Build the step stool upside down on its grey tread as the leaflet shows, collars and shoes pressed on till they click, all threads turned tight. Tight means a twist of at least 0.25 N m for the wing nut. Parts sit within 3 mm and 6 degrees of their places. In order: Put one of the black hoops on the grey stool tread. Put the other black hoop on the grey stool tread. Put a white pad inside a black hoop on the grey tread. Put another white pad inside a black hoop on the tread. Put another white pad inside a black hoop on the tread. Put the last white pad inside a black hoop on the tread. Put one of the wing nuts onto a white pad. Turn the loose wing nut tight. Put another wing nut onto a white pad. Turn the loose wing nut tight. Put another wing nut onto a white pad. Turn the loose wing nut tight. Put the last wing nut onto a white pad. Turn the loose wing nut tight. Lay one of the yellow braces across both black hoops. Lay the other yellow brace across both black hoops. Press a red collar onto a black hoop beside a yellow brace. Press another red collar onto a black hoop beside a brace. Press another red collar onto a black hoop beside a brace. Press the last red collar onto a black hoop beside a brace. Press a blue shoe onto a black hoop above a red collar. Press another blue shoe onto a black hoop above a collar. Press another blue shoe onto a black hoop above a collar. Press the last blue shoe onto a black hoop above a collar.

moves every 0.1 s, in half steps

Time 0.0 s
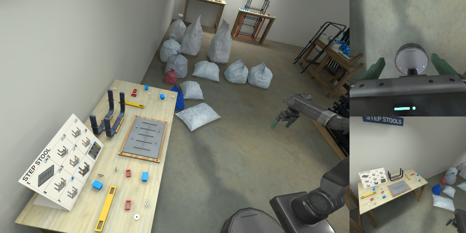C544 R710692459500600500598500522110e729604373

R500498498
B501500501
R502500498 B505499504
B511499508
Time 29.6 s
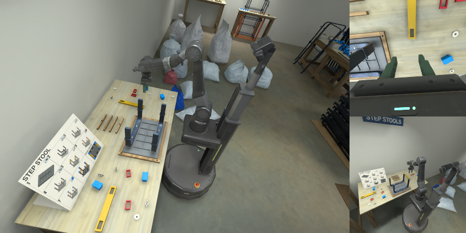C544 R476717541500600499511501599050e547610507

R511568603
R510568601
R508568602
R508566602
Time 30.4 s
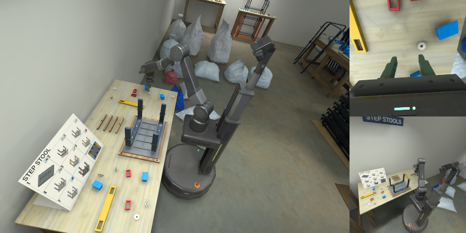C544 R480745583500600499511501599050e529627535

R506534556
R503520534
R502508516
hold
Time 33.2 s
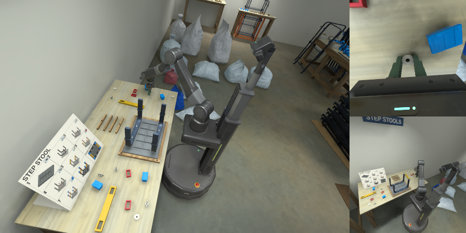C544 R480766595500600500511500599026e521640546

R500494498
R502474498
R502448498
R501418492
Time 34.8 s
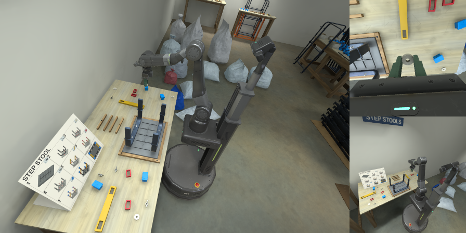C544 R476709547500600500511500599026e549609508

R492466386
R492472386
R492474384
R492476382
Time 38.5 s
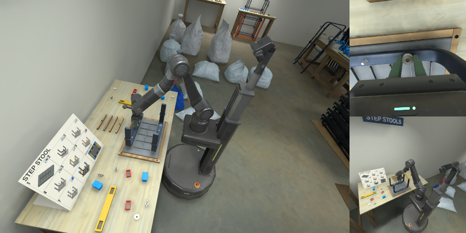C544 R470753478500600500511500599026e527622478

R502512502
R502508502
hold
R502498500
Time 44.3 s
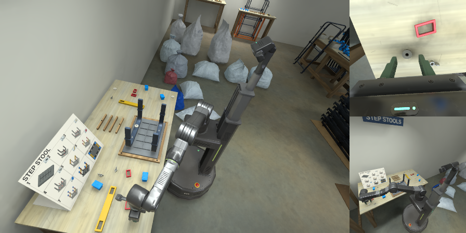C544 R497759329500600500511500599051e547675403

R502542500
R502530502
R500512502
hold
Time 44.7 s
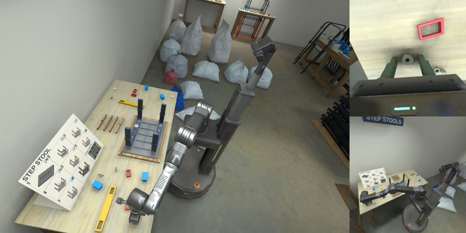C544 R498766328500600500511500599051e547678402

hold
hold
R502500502500500500460
R502500502500500500460
R500498502500500500460
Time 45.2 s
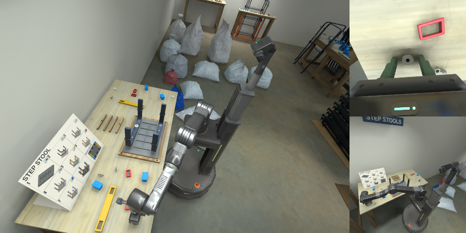C544 R498766328500600500511500599051e547679402

hold
R500498502500500502460
R502498502500500502473
R502498502500500500500
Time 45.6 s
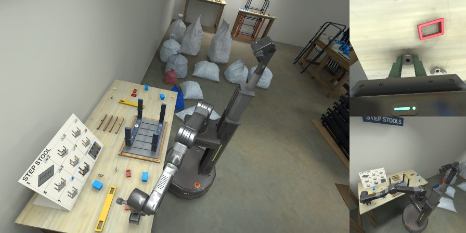C544 R498766328500600500511500599026e547679402

hold
R500486502
R502462502
R503432506
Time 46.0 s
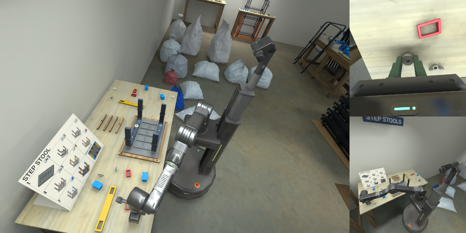C544 R498761328500600500511500599026e547677402

R503404514
R503388526
R504386542
R508394557
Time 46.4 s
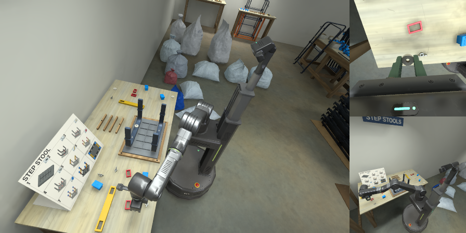C544 R498737335500600500511500599026e549661409

R509402569
R510412581
R509422592
R510432599
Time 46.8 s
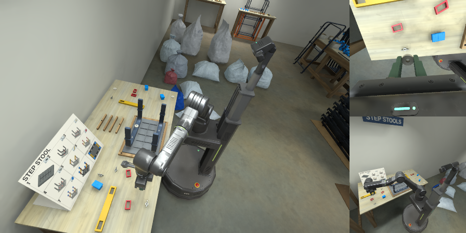C544 R500719353500600500511500599026e553638423

R513440605
R513448609
R511454611
R512460613
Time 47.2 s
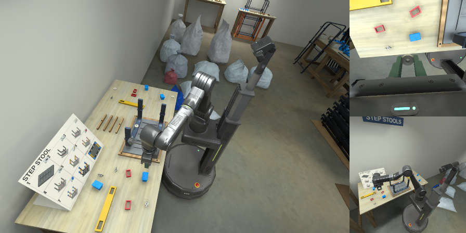C544 R503709377500600500511500599026e558621442

R514464615
R514468615
R512472615
R512474617
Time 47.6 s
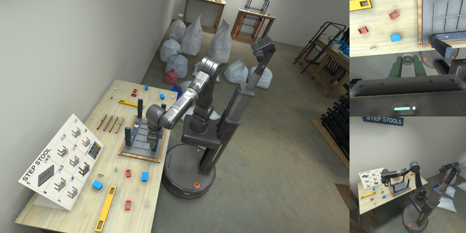C544 R505702402500600500511500599026e565610461

R514476617
R514478617
R512478617
R512492615
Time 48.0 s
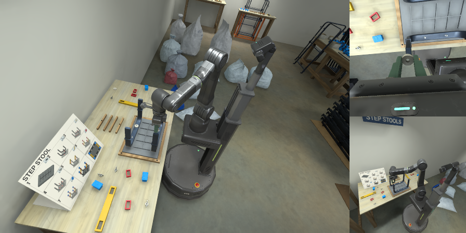C544 R508698427500600499511501599026e574603479

R511520611
R510554594
R507584566
R504606538
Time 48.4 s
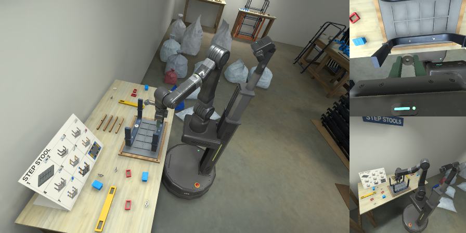C544 R510712445500600500511500599026e577602486

R502614520
R501608510
R500596504
R500576502
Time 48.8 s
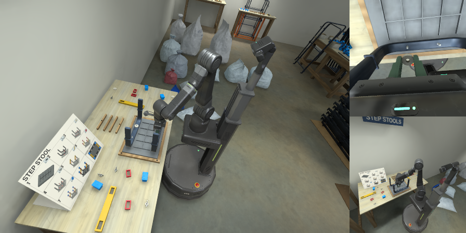C544 R510735447500600500511499599026e565606475

R500552502
R500528502
hold
R502500500
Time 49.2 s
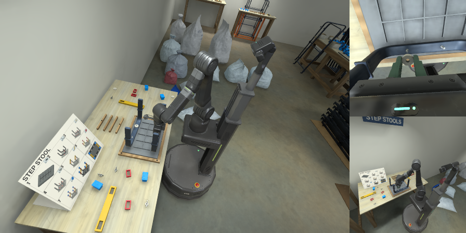C544 R510740447500600500511500599026e560608471

hold
hold
hold
R500516502
R500534502
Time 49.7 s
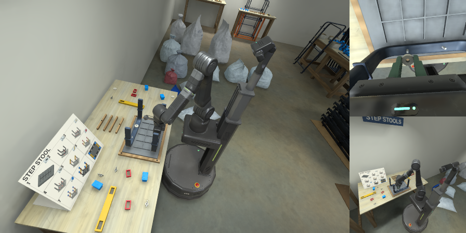C544 R510741446500600500511500599026e560608470

R500542500
R500540500
R500532502
R500524502
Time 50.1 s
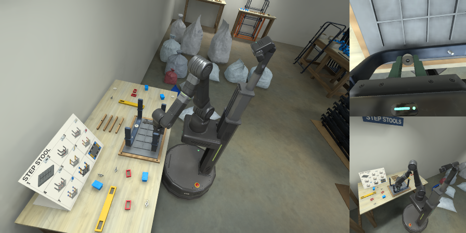C544 R510750446500600500511500599026e554612465

R500518502
R500516502
R502514502
R502514502
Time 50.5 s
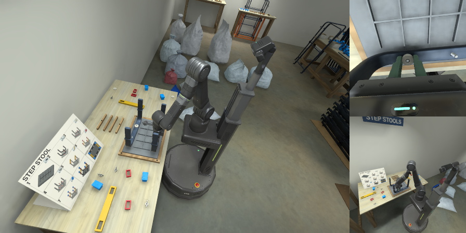C544 R510754446500600500511500599026e551614462

hold
R500502502
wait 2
R500498500500500500524
hold
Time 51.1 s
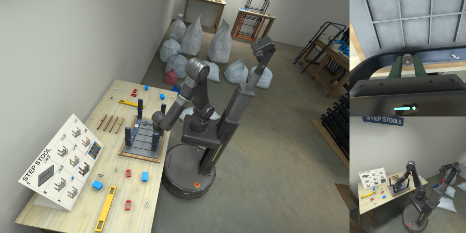C544 R510755446500600500511500599026e550614461

hold
hold
hold
hold
R502488502
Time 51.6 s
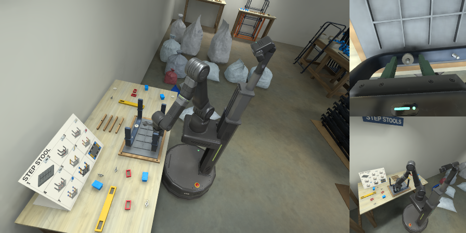C544 R510755446500600500511500599050e550614461

R502470502
R500444502
R500420502
R502406502
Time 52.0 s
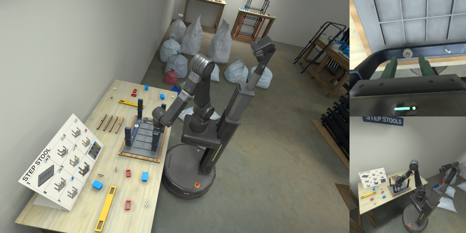C544 R510744446500600500511500599050e558609469

R502402502
R500402502
R500402502
R500402500
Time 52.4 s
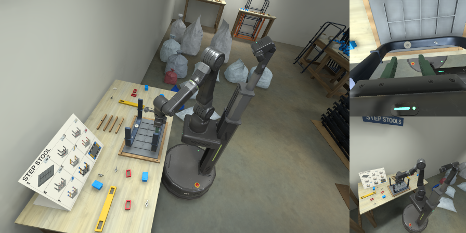C544 R510722446500600500511500599050e571603481

R500402500
R500408502
R500420502
R500436500
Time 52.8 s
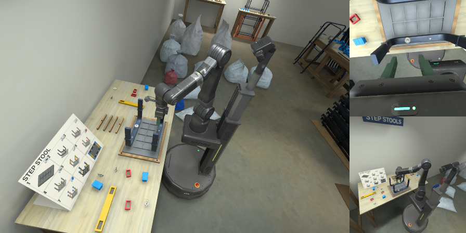C544 R510704447500600500511500599050e580601489

R500456500
R500474502
hold
R500498500
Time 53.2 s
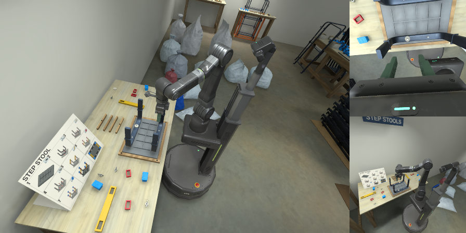C544 R510696447500600500511500599050e582601491

hold
hold
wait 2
R500502502
hold
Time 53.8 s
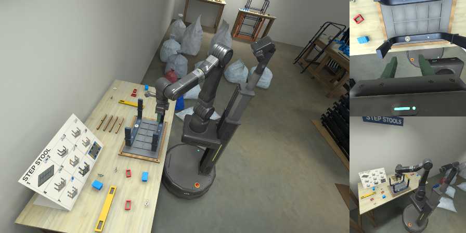C544 R510696446500600500511500599050e582601491

hold
R500500500
hold
B500499500
B503492500
B509478499
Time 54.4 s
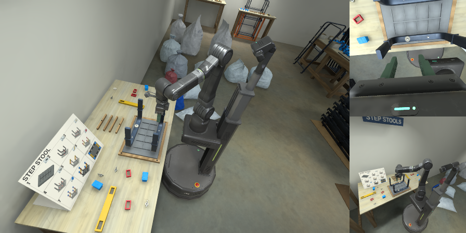C544 R510696447500600501511499599050e582601492

B515464499
B519454499
B520451498
B519453498
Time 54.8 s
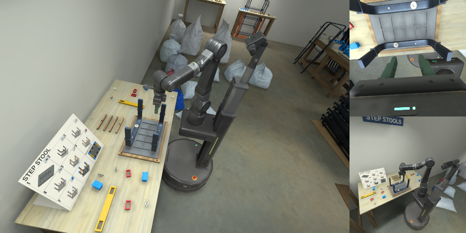C544 R505696464500600500511500599050e576601511

B515462499
B510475500
B504490500
hold
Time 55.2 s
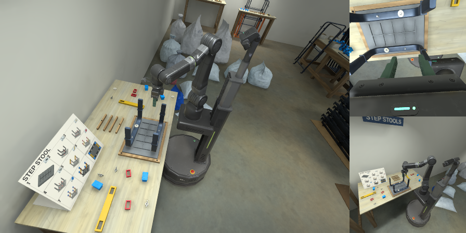C544 R500696480500600500511500599050e573601523

hold
R502478502 B500499500
R503460514
R513472549
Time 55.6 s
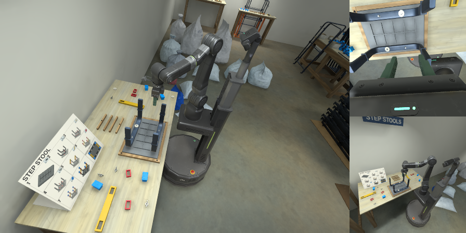C544 R501693479500600500511500599050e575601525

R525500584
R533524601
R534536605
R531544603
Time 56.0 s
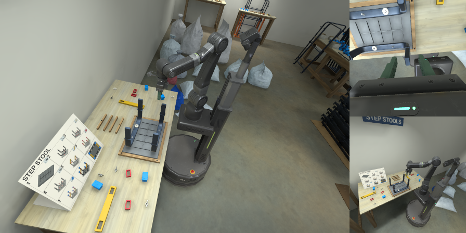C544 R507696500500600500511500599050e585601533

R531546601
R531548601
R531548601
R531550601
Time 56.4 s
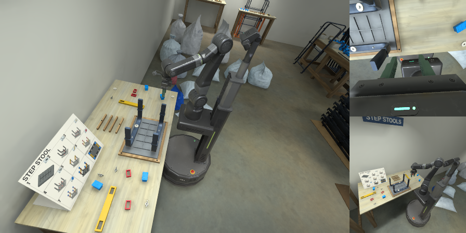C544 R514706522500600500511500599050e593602534

R529550599502498500500
R529550599
R529552599
R531552599
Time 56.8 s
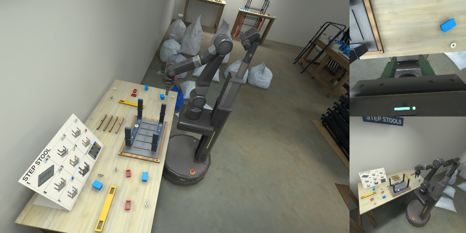C544 R520717544500600499510501599050e591601530

R529552599
R529554599
R529556599
R529556599
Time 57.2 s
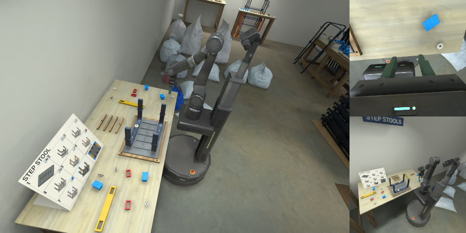C544 R527729565500600499510501599050e577601530

R529558597
R528560595
R526560592
R523558580
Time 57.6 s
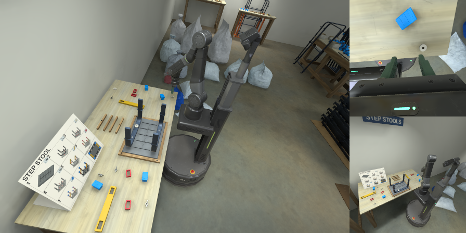C544 R533742585500600500510500599050e559604545

R519552564
R513542543
R507530523
R503516508
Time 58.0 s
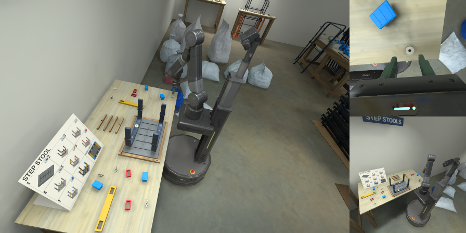C544 R536751595500600500510500599050e551609558

R500504502500498500500
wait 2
R500500498
hold
R500500496
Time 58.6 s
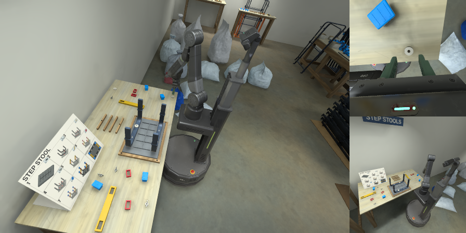C544 R536752596500600500509500600050e550609559

hold
hold
R500498498
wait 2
R500518500
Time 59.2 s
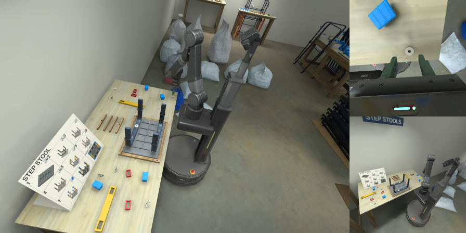C544 R536752595500600500509500600050e550609559

R502538502
R502550504
R502552504
R502544502
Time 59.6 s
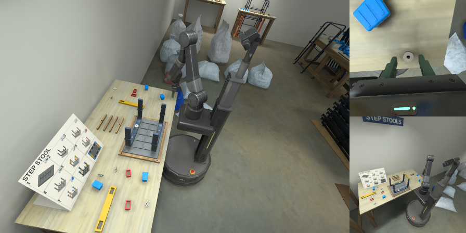C544 R536762596500600500509500600050e542615568

R502530500
R502514498
hold
hold
hold
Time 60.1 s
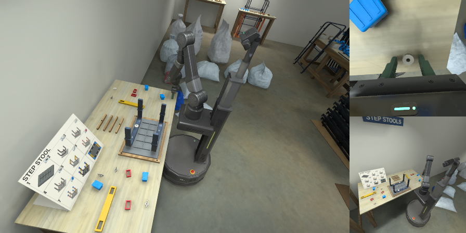C544 R537766596500600500509500600050e538618571

hold
hold
hold
R500498500
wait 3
R502500498500500500460
R502500498500500500460
R500498498500502500460
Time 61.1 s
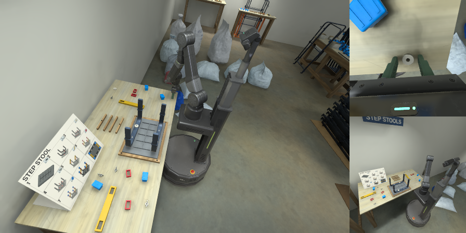C544 R537766596500600500509500600046e538618571

R500498498500500500460
R500498500500500500473
R502500500
R502486498
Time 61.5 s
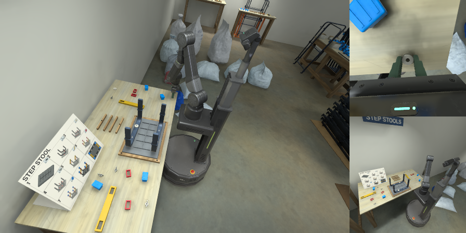C544 R537765596500600499510500600026e539618571

R500462498
R499432492
R498402486
R497386472
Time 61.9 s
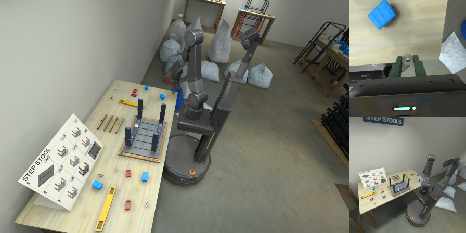C544 R536748594500600500510500599026e550609559

R493386456
R490396441500500500500
R486404425
R483414413
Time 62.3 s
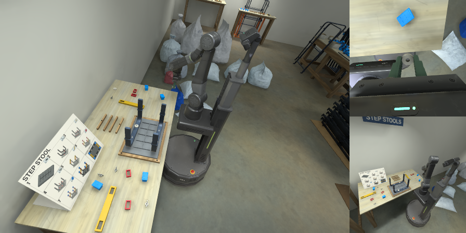C544 R534726581500600501510499599026e573601534

R482424403
R481436397
R478444392
R478452388
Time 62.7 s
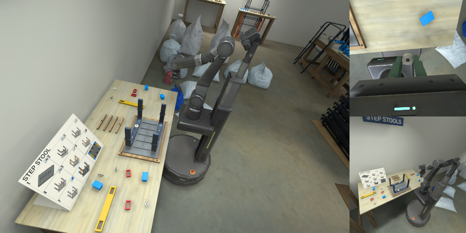C544 R530712558500600501510499599026e596602525

R478458386
R475464384
R475468382
R475474380
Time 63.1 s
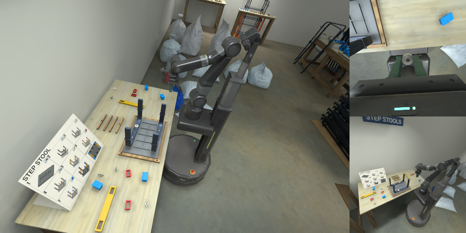C544 R525705533500600501510499599026e607605535

R475476378
R475478378
R475480378
R475482378
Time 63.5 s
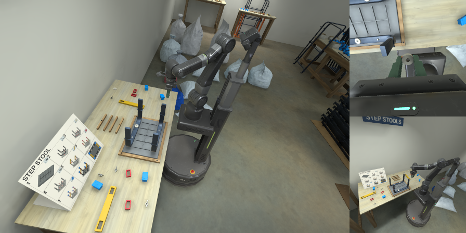C544 R520700508500600501510499599026e598603542

R475482376
R477494378
R477516382
R479548400
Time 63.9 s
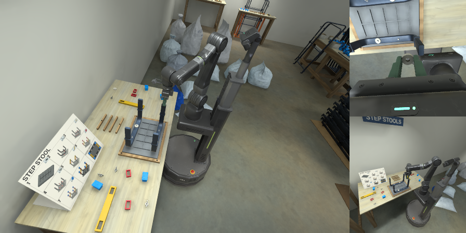C544 R515700483500600500510500599026e583601534

R484584425
R491610453
R495622474
R497618488
